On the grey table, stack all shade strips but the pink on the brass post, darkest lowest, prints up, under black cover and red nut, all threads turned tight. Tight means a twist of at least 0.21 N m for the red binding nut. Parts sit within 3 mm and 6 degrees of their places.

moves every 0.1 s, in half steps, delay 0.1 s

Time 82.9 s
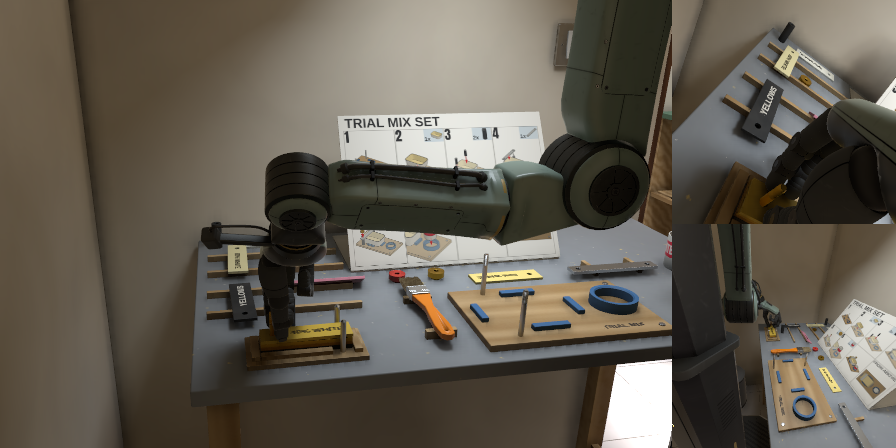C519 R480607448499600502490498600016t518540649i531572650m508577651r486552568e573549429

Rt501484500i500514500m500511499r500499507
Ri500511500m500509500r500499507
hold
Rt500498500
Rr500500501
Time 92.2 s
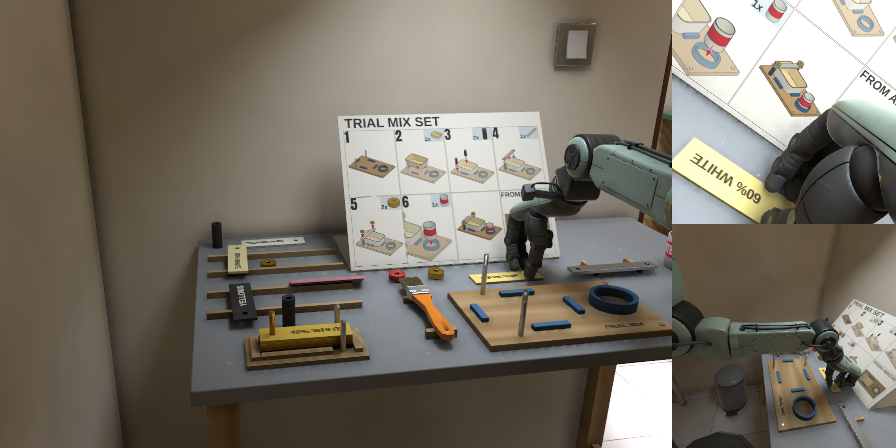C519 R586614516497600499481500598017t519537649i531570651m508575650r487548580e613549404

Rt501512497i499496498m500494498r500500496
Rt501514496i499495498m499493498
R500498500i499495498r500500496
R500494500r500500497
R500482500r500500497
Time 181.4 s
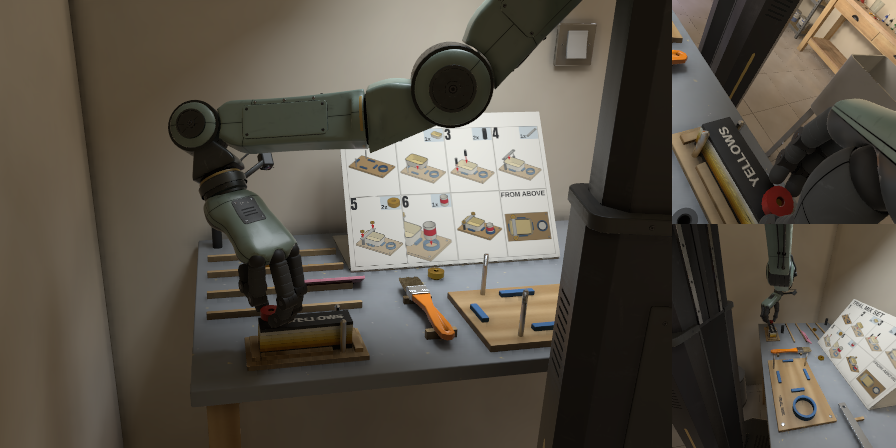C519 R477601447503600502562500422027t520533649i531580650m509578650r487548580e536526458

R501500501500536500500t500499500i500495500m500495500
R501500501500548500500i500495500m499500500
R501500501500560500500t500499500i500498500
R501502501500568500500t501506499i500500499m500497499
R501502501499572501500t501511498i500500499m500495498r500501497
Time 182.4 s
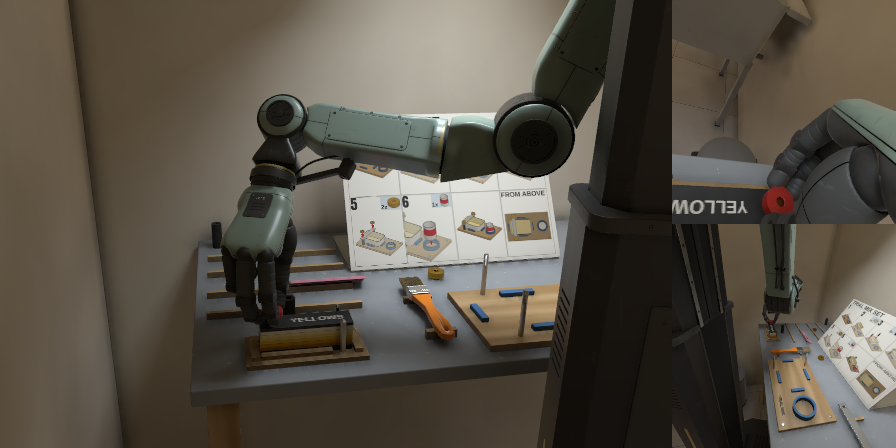C519 R477601447504600499454501411022t519534649i531575650m508575650r487549575e570544458

R503502500500572500500r500501497
R501500499500570500500r500501497
R501502499501566501500
R501502499503562503500t503510498m500493497r500501497
R501500499501558501500
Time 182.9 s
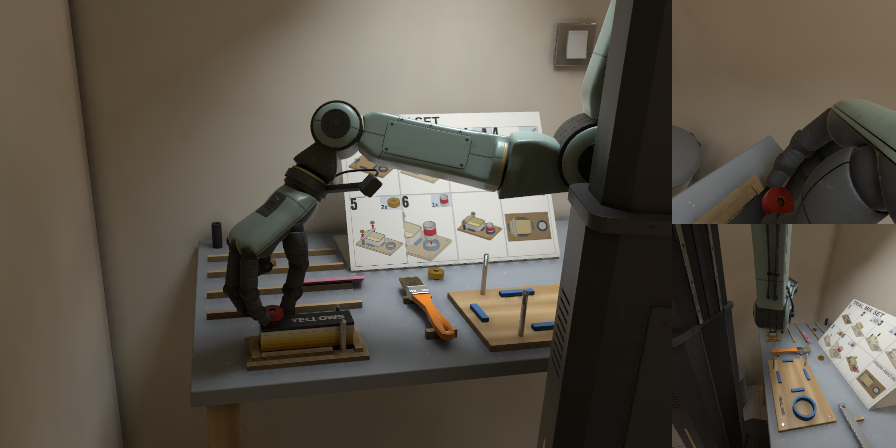C519 R477601447502600497409500458022t518534649i531574650m508575650r487549570e588548453

R501500499501556501500
R501502499503554500500r499502499
R501502499503552500500
R501502499503550500500
R503502500503552500500
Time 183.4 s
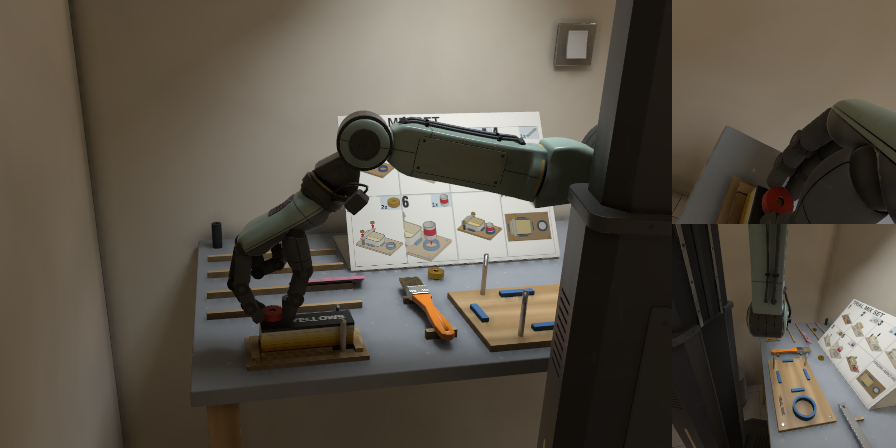C519 R477601447500600496400500505022t519534649i531575650m508575650r486552568e593549451

R503502500501554499500
R501502499501554499500
R501502499501556499500
R501502499501560499500
R500502497501564499500
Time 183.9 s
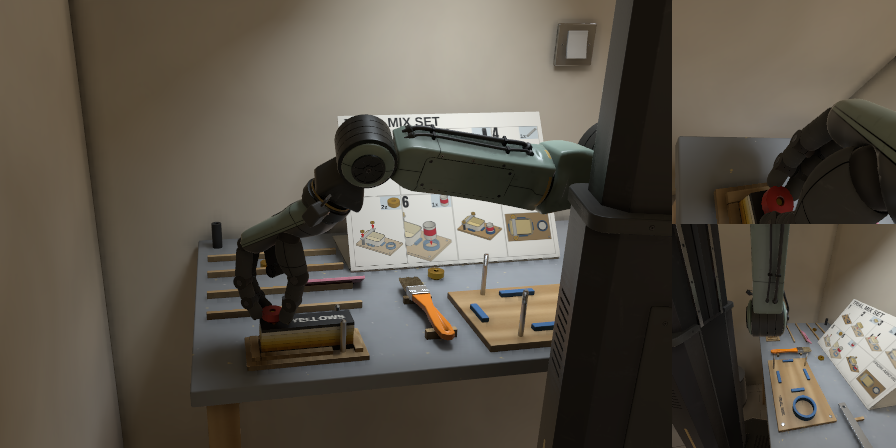C519 R477601447498600497416500554022t520534649i531575650m508575650r486552568e591549450

R500500497503568497500
R500502497503568497500
R500502497501562499500
R500500497500552497500
R499500499500538497500
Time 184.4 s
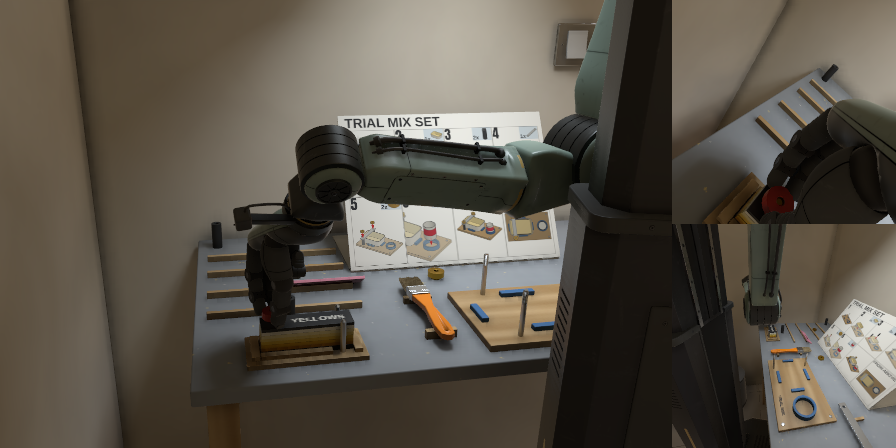C519 R477601447496600499467500594022t520534649i531575650m508575650r486552568e575546444

R499500499501526496500
hold
R501500499501504499500
R501500499
hold
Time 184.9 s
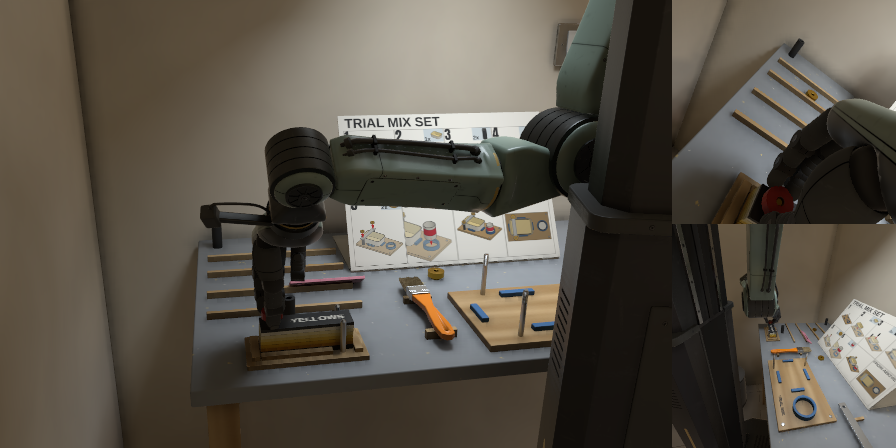C519 R477601447497600500483500599022t520534649i531575650m508575650r486552568e571544442

R501500499499498499500t500506498i500498499m499496498
Rt500502500i500499500m500499500
R500500500500494500500t500499500i500501500m500501500
R500500500500486500500
R500500500500474500500t500499500i500501500m500501500
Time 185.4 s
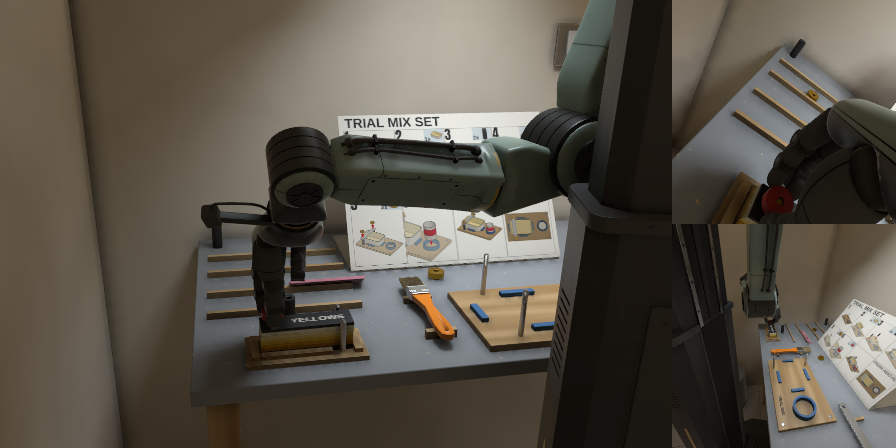C519 R477601447497600500479500598024t520533649i531576650m508576650r486552568e572545443

R500500500500460500500t500499500i500501500m500501500
R501500501500446500500t500496500i500503500m500504500
R501500501500436500500t500494500i499508500m500509500r500498504
R501500501499432501500t500496500r501497508
R501500501499432501500i500504500m500504500r501497508
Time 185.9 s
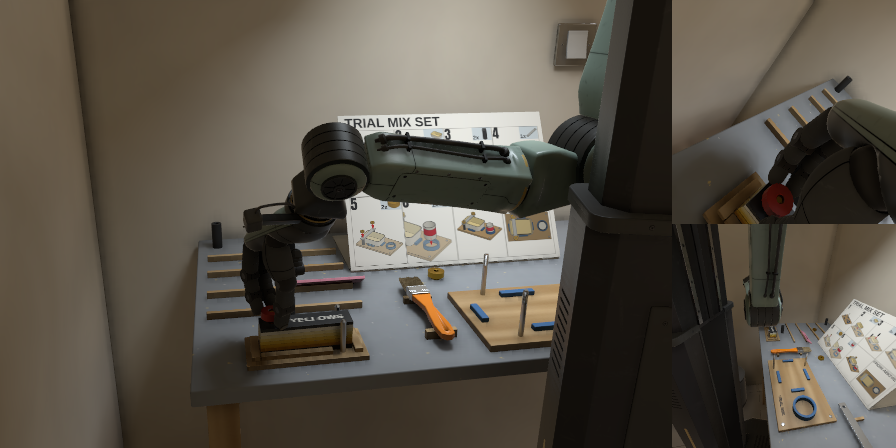C519 R477601446499600499437500577036t520528649i530583650m508583650r486551570e586548448

R501500501499436501500r500499506
R500500500499440501500r500500504
R500498500499444501500t500501500r500500503
R499500501499448501500
R499500501499448501500
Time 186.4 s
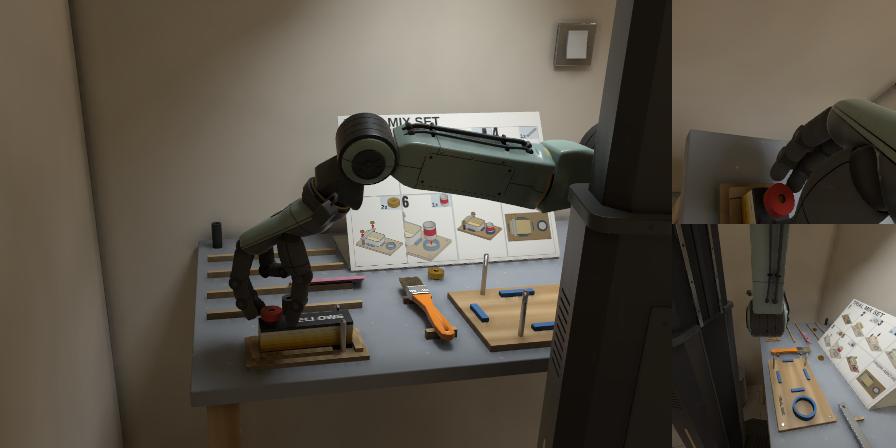C519 R477601447500600498405501530038t520528649i531585650m508585650r487549579e593549451

R501500501499448501500
R501500501499448501500
R499500501500446500500
R499500501500444500500
R499500501499444499500
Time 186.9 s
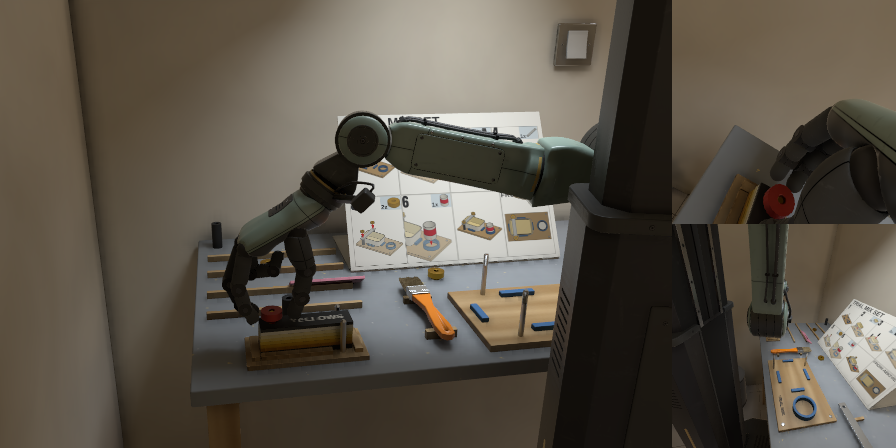C519 R477601447501600498401500484038t520528649i531585650m508585650r487549579e592549452

R500500500499442499500
R499500501500438500500
R499500501499432499500
R500500500499426499500
R499500501499422499500
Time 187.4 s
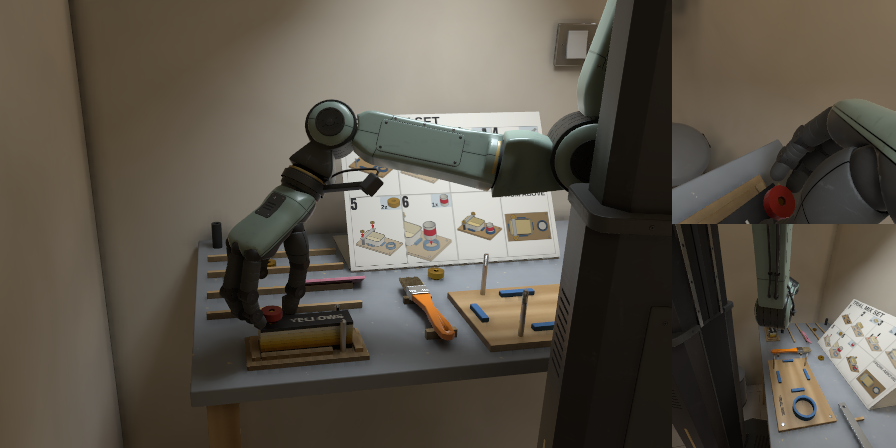C519 R477601447502600498426500432038t520528649i531585650m508585650r487549579e579547455

R499500501500422497500
R499498501500422497500
R500498500500420497500
R500500500501420499500
R499500499501420499500
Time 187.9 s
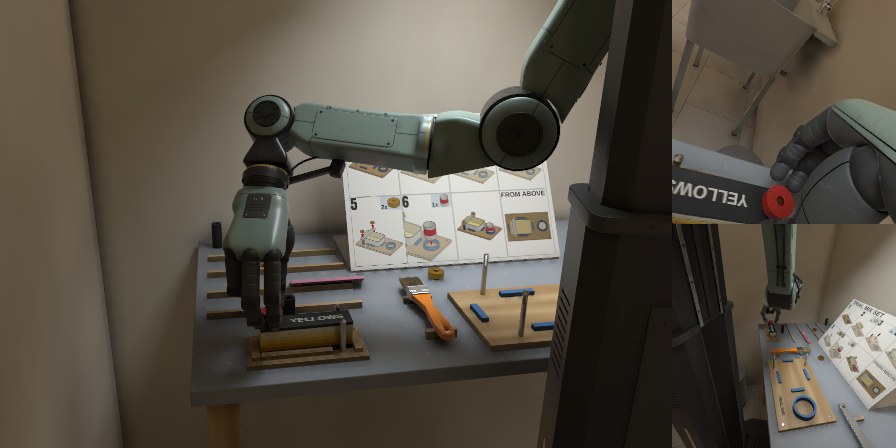C519 R477601447502600500492500400038t520528649i531585650m508585650r487549579e557539460

R500498497500424497500
R501498499501432496500
R500498500503442497500
R500498500501458499500
R501498499501474499500
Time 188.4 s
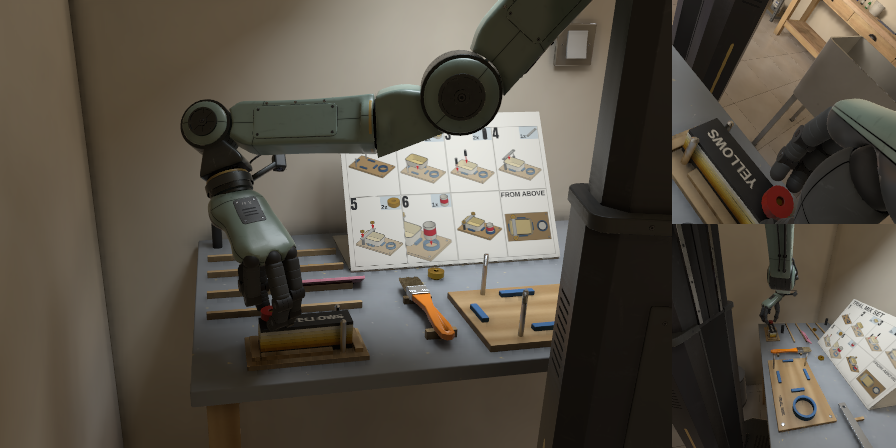C519 R477601447502600501560500420038t520528649i531585650m508585650r487549579e536526458

R501498499501486499500
hold
hold
R500500500500502500500t500504500i500497500m500496500
R500500500500504500500t500506500i500495500m500494500
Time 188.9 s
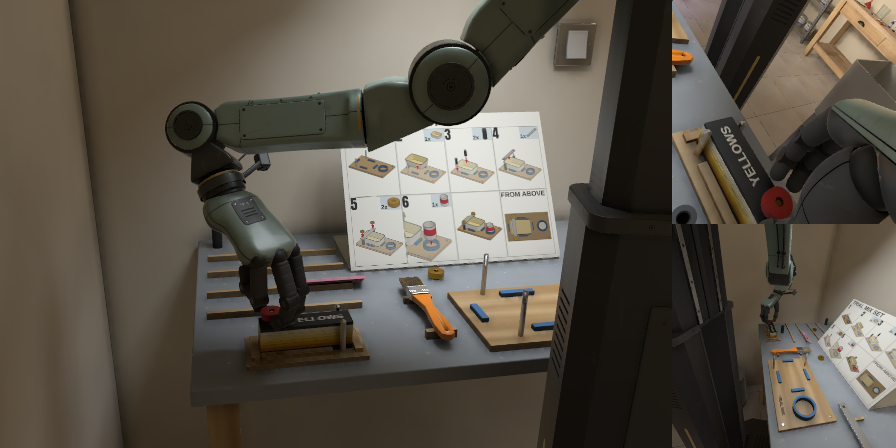C519 R477601447503600502567500425038t520528649i531585650m508585650r487549579e534525457

R501500501500506500500t500506500i500495500m500494500
R501500501500508500500t500506500i500495500m500494500
R500502500500516500500t500500499i500495500m500494499
R500502500500524500500i500495500m500494499
R503500500500536500500t500502499i500499500m500499499
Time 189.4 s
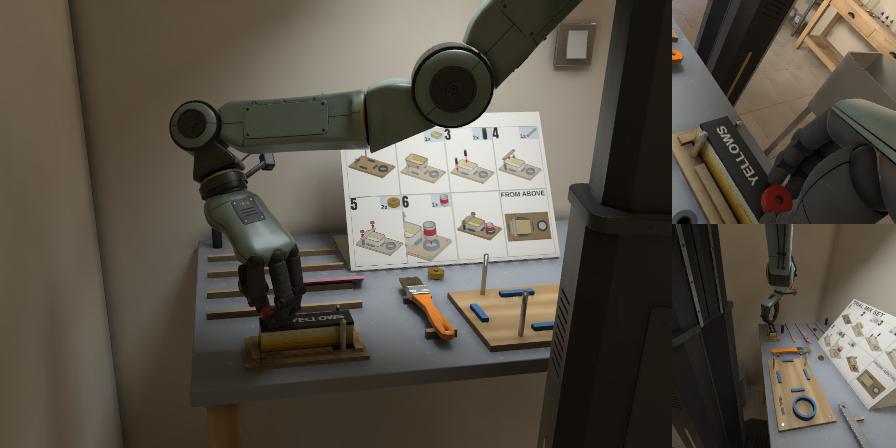C519 R477601447503600502558500419024t520533649i531577650m508576650r487549579e537527459

R501500501501548501500t501508499i500500499m500499499r500500499
R501500501501560501500t501513498i499499499m500498499r500500497
R503500500499568501500t502513498i499496499m500496499r500500496
R503502500499572501500i499495499m500495499
R503502500500574500500m499494498r500500497
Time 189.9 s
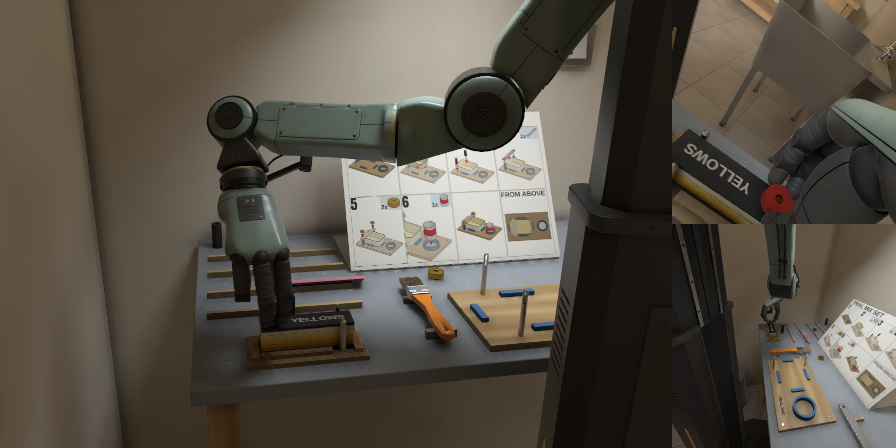C519 R477601447503600501509500400022t519536649i531577650m508576650r487549576e553537461

R503502500500572500500r500500497
R501502499499572501500r500500497
R503502500500572503500m500495498r500501497
R503502500501572501500
R503502497501572501500r500501497
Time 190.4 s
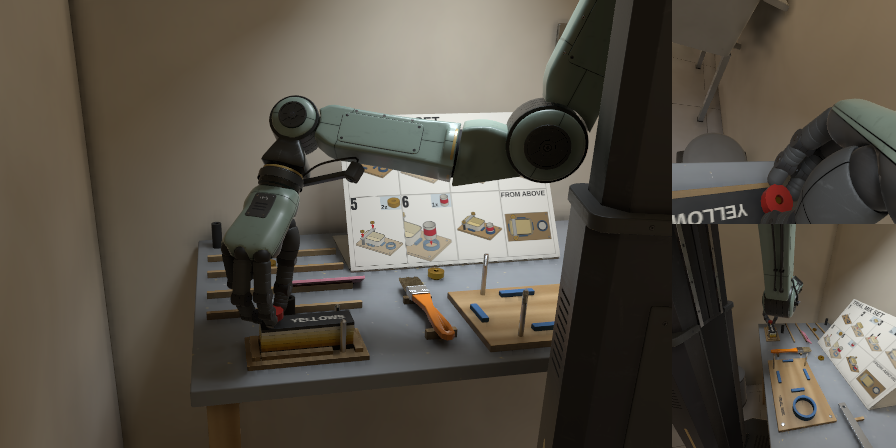C519 R477601447503600498443500418022t519536649i531577650m508575650r487549571e574546457

R501502499501572501500
R501502499501568501500t503511497r500501497
R501502499501564501500
R501502499501558501500
R501502499501554501500
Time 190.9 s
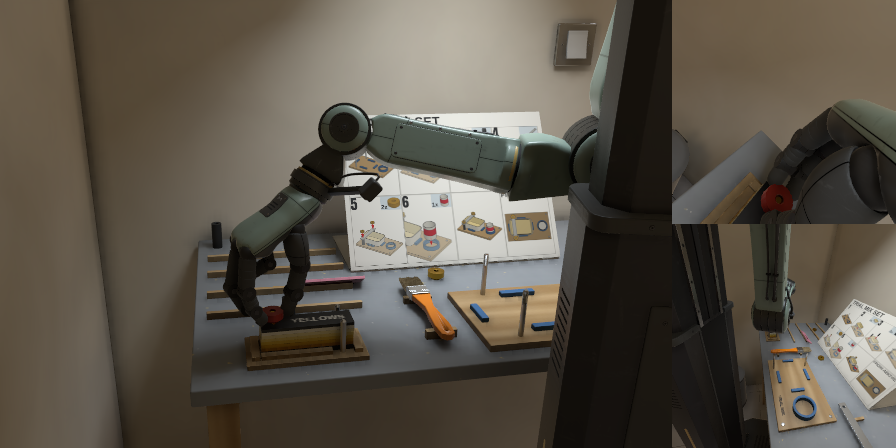C519 R477601447502600497405501469022t520536649i531577650m508575650r487551568e590549452

R500500497501554501500
R500502497501554501500
R500502497501552501500
R500502497501552501500
R499502499501554499500
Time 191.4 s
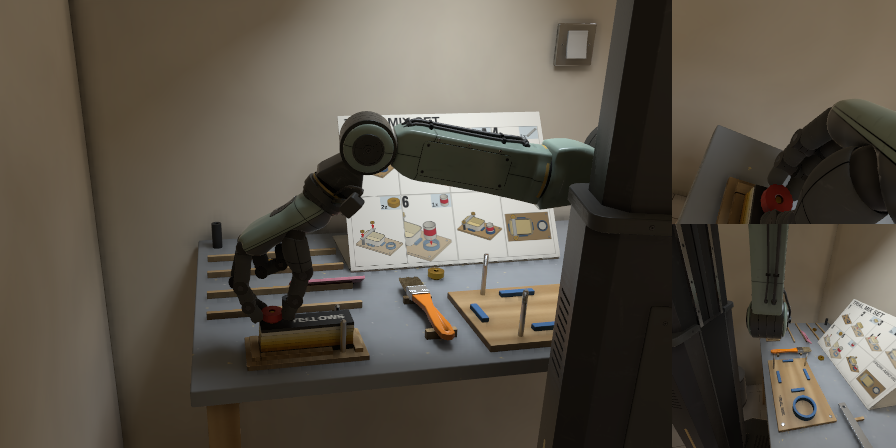C519 R477601447500600497401500514022t520536649i531577650m508575650r487551567e594549451

R499502499501554499500
R500502497501556499500
R500500497501560499500
R500502497501564499500
R500502497501568499500
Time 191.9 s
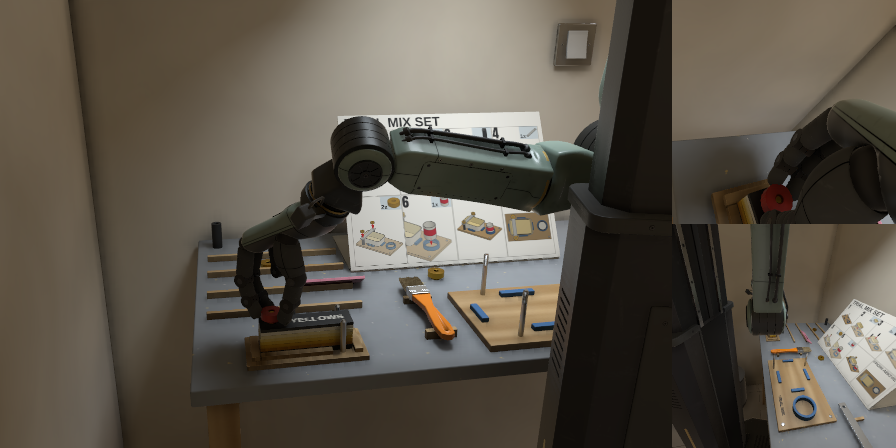C519 R477601447498600497426500568021t520536649i531577650m508575650r487551567e587548448

R499500499501568499500
R499500499501562499500
R499500499503552497500
R500500497501540496500
R499500499500526497500t501510497i499494498r500501500
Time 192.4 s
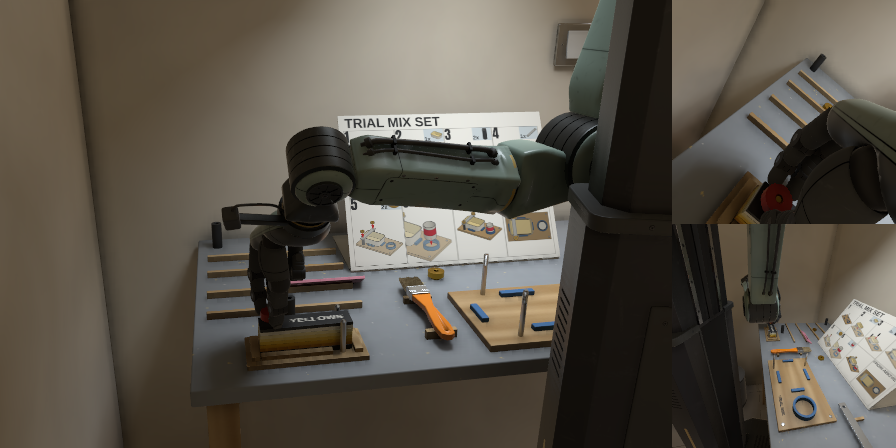C519 R477601447497600499475500597021t520536649i531577650m508575650r487551567e573545443

R499500499501512499500
hold
hold
Rt501507499i499496499m500497499
R500500500500496500500t500502500i500499500m500499500
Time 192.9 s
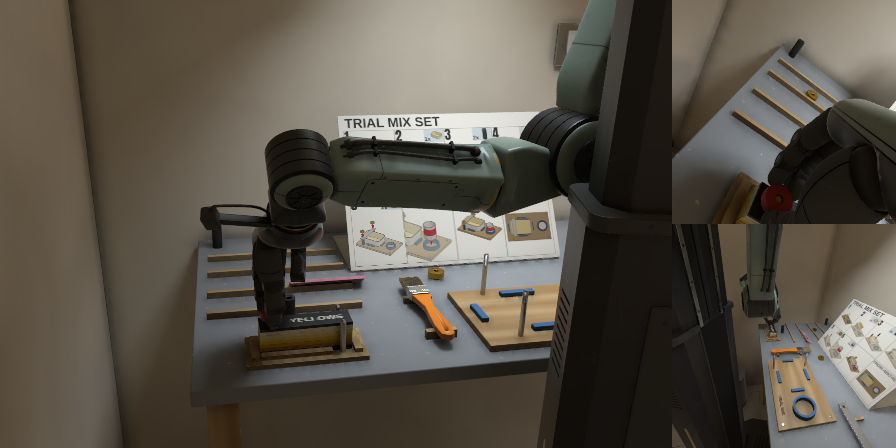C519 R477601447497600500483499598022t520536648i531577650m508576650r486552567e570544442

R500500500500488500500t500499500i500501500m500501500
R501500499500478500500
R501500499497462500500t500499500i500501500m500501500
R501500501497448500500t500499500i500501500m500501500
R500498503500438500500t500496500i500503500m500504500
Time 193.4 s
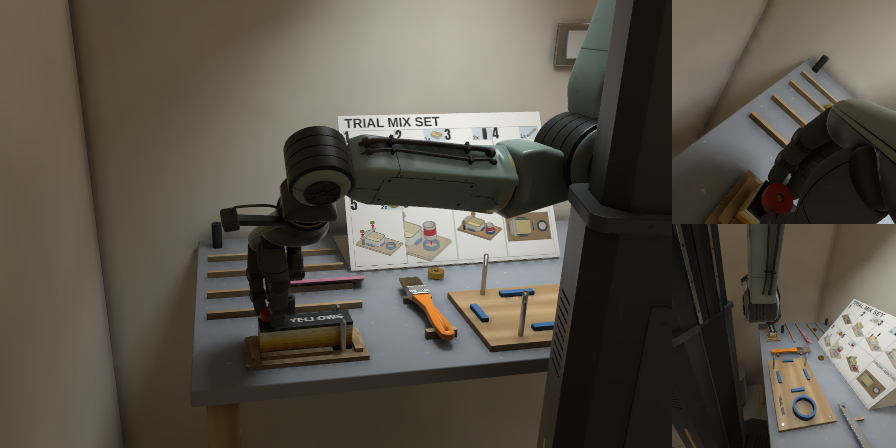C519 R477601447498600498455501590026t520534649i531579650m508577650r486552567e579547445

R500498500501430501500t500494500i500506500m500508500r500498504
R500500500500432503500r500499506
R501500501499436501500i500502500m500503500r500499506
R501500501499440501500r500499507
R500500503499444501500
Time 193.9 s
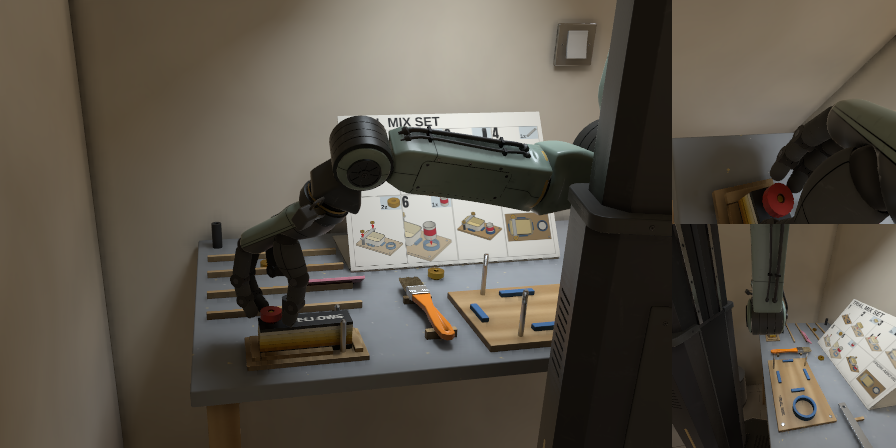C519 R477601446499600498411500546038t520528649i531585650m508585650r487550575e592549450

R500500503499446501500r500499504
R500498500499448501500r500499502
R501500501499448501500
R501502501500448500500r500500501
R499502501500448500500
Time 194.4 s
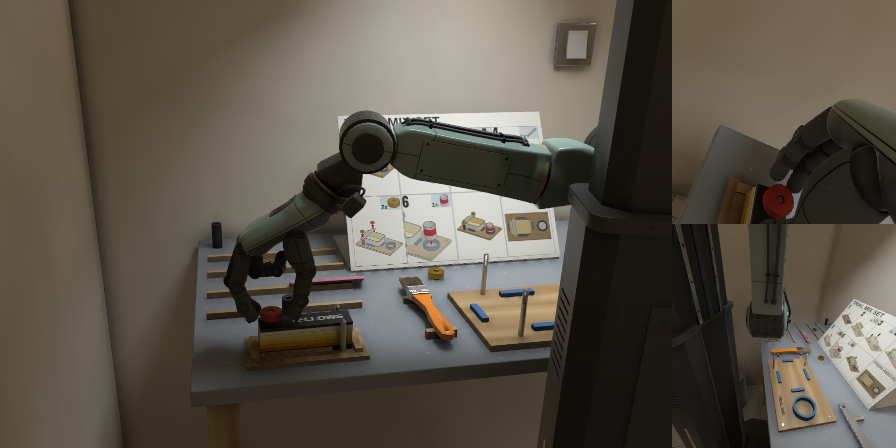C519 R477601447500600497400500502038t520528649i531584650m508584650r487548579e594549451

R499500501499446499500
R499500501499444499500
R500500500500442500500
R500500500500438500500
R500500500499434499500
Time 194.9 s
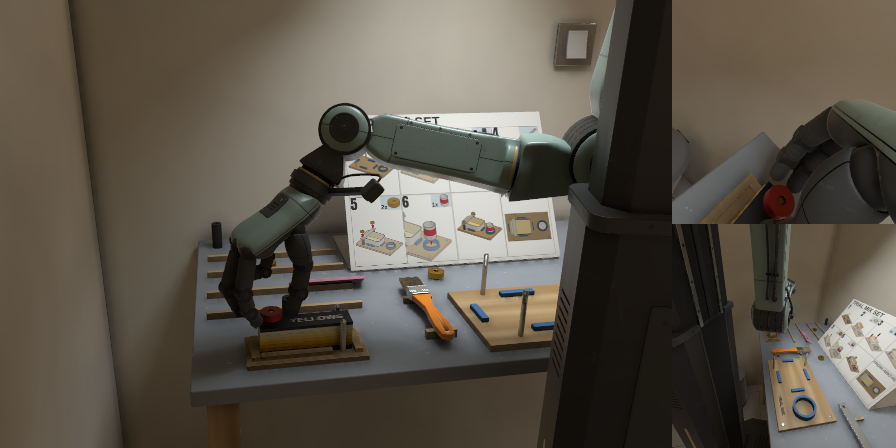C519 R477601447501600498413500450038t520528649i531584650m508584650r487549580e586548453

R499500501499428499500
R499500501499424499500
R499500501500422497500
R499498501500420497500
R499498499500420497500
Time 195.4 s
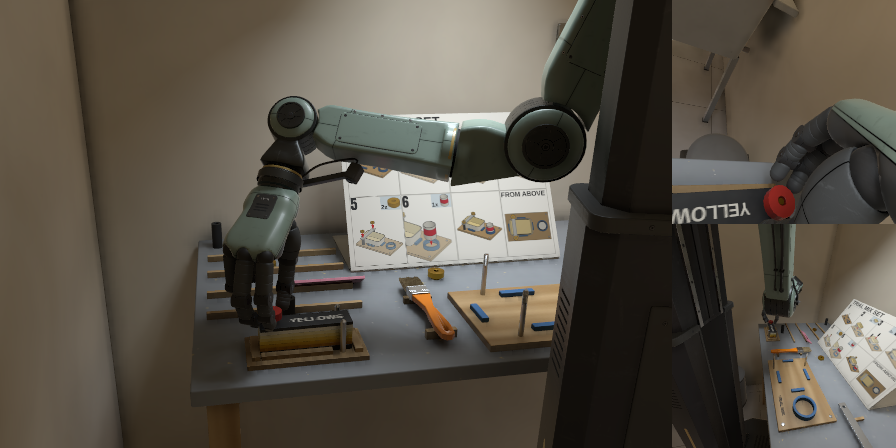C519 R477601447502600499474500403038t520528649i531584650m508584650r487549580e562542460

R500500500500420497500
R500500500500420497500
R500498500501422499500
R500498500503430497500
R501498499503440497500
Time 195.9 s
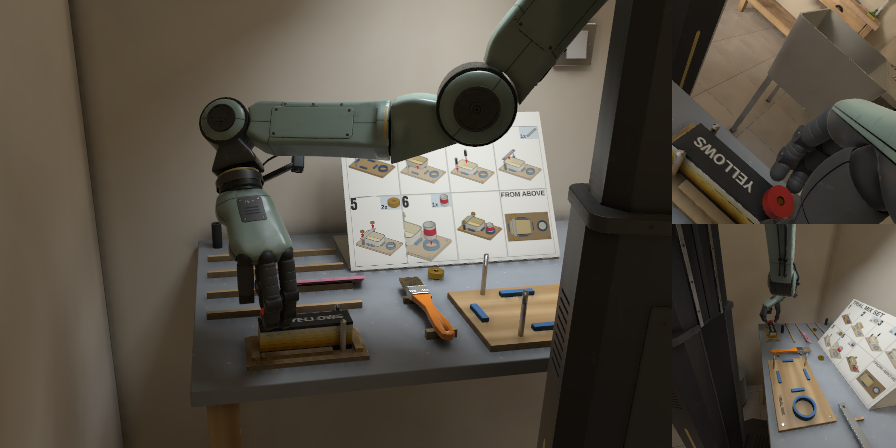C519 R477601447502600501546500411038t520528649i531584650m508584650r487549580e541530460

R501498499501456499500
R501498499501470499500
R500498500501484499500
hold
hold
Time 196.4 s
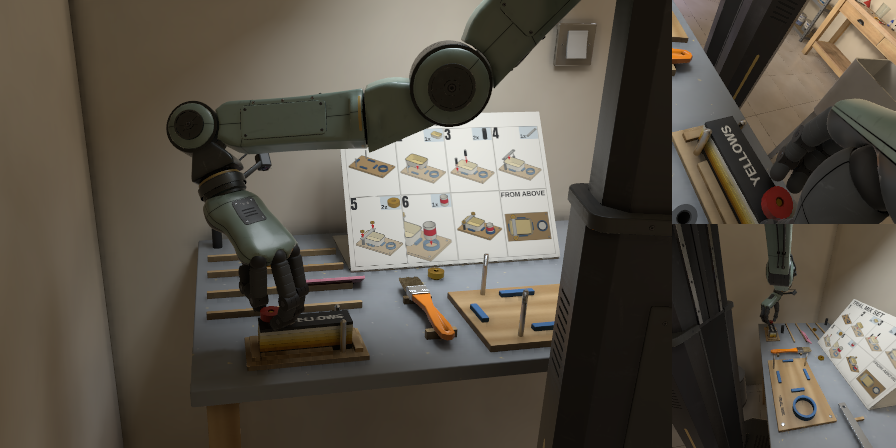C519 R477601447502600502566500425038t520528649i531584650m508584650r487549580e535525457

Rt500502500i500498500m500498500
R501500499500502500500t500505500i500495500m500495500
R501500499500506500500t500505500i500495500m500495500
R501502501500510500500t500505500i500495500m500495500
R501502501500516500500t500501500i500495500m500495500
R500500500500524500500t500499500i500495500m500495500
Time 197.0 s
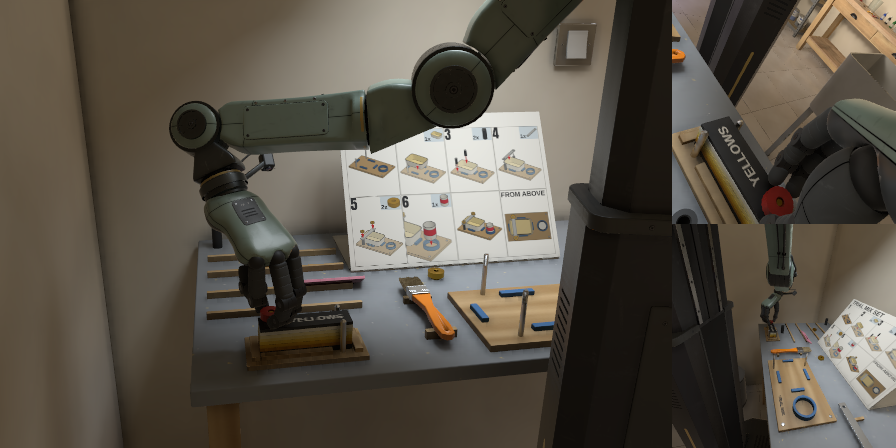C519 R477601447502600502562500422026t519533649i531578650m508578650r487549580e535526458

R500500500500536500500i500495500m500494500
R501500501500548500500t500502500i500499500m500499500
R501500501500560500500t501507498i499499499m500499498r500500499
R501502501500568500500t501512498i499498499m500497498r500500496
R501502501499572501500t502512497i499496499m500496498
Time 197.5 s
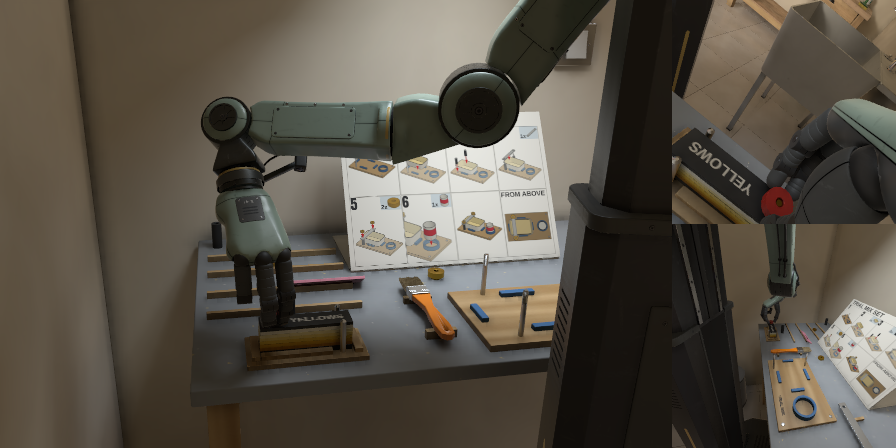C519 R477601447504600501515500401023t519534648i531575650m508575650r487549578e549535461

R503500500500572503500t502510498m500495498r500500496
R503500500501572501500i499494498m500494498r500500497
R501500499500572500500r500500497
R501502499499572501500r500501497
R501502501500572503500
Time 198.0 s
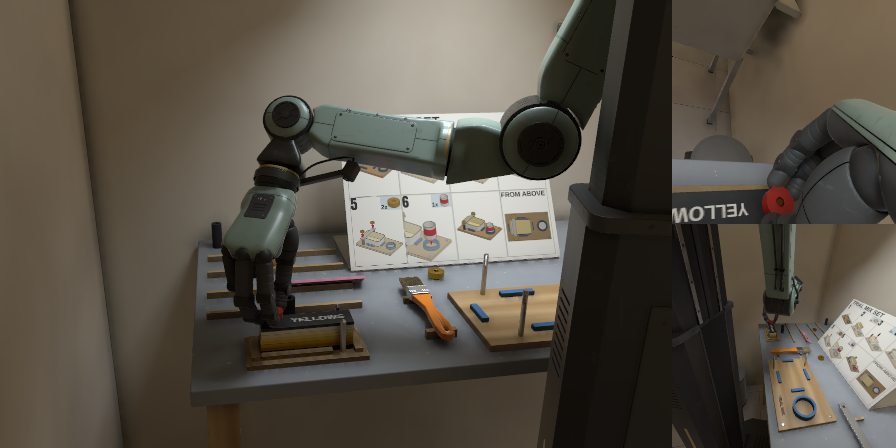C519 R477601447504600498449500414022t519534649i531574650m508575650r487549572e570544458

R503500500501572501500t502510498i499496499r500501497
R501500499501572501500
R501500499501568501500r500501497
R503500500501562501500
R501500499501558501500
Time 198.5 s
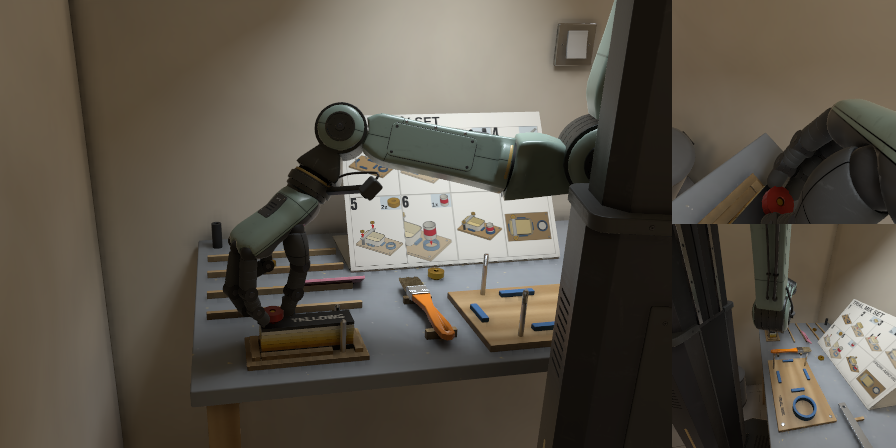C519 R477601447502600497409500458022t519534649i530575650m508575650r487550569e585548454

R501502499501556501500i500495499r500501499
R501502499503554500500
R501500499503552500500
R501500499503552500500
R501502499503552500500
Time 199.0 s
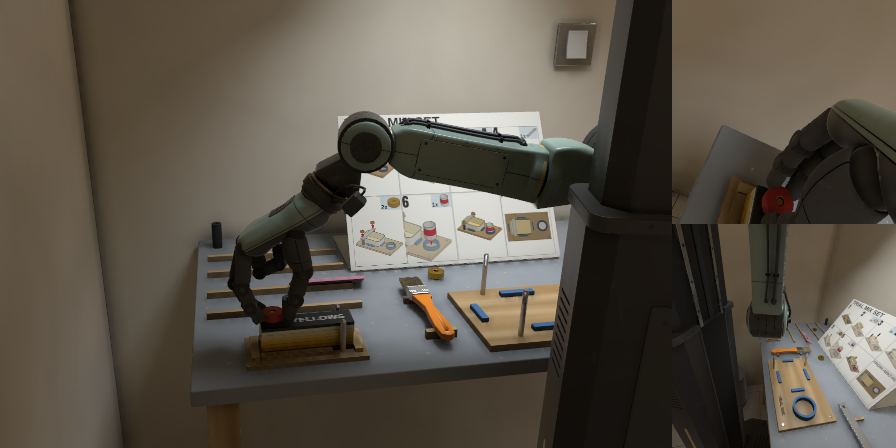C519 R477601447500600496400500509021t519535649i531575650m508575650r487552567e593549451

R501502499503554500500
R501500499500554500500
R501500499501556499500
R501502499501560499500
R501502499501564499500
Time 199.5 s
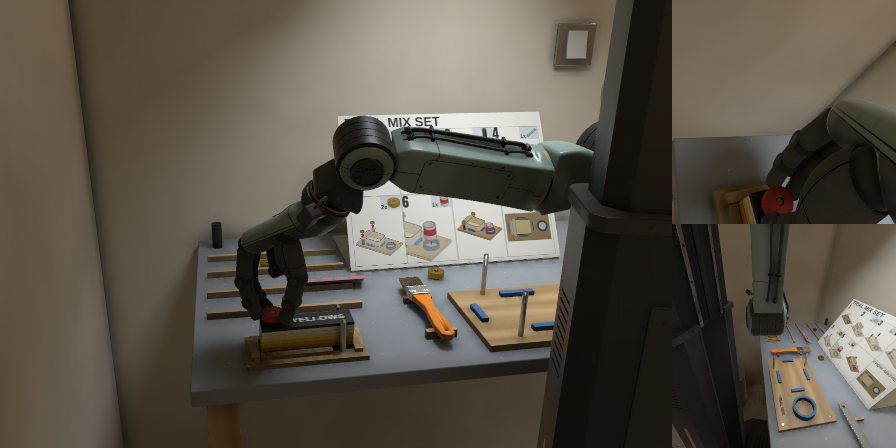C519 R477601447498600497419500559021t519535649i531575650m508575650r487552567e591549450

R501500499501568499500
R500500497501568499500
R500500497503560497500t503510498
R500500497501552496500
R499500499500540497500
